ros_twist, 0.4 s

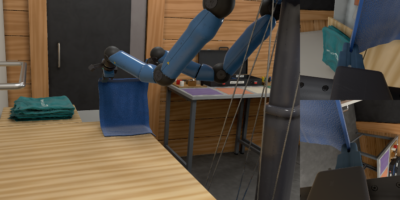R 660 -20 1065, 66 -34 -67, 60 -31 74, 3. L 763 184 1064, 66 -33 -67, -60 30 -74, 3. Base. Camera -631 1292 1384, 67 -70 -23, -72 -70 4

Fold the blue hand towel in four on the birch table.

right_twist: {linear: {x: 0.052, y: -0.026, z: -0.056}, angular: {x: 0.01, y: 0.03, z: 0.01}}
right_gripper: {position: 0.000}
left_twist: {linear: {x: 0.049, y: -0.023, z: -0.056}, angular: {x: 0.02, y: 0.02, z: 0.00}}
left_gripper: {position: 0.000}
cmd_vel: {linear: {x: 0.000, y: 0.000}, angular: {z: 0.000}}
